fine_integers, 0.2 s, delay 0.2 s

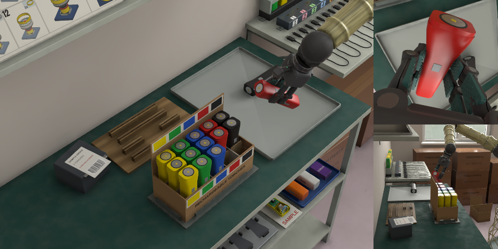R 685 -363 983, 40 -15 -90, 35 -89 30, 39. Base. Camera 601 983 2108, 19 -70 -69, -97 -26 -1
68488,-36307,98348,27864,5969,5418,3926,0,0,0

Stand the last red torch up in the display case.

67824,-26673,102498,27041,1574,9891,3340,3,0,3
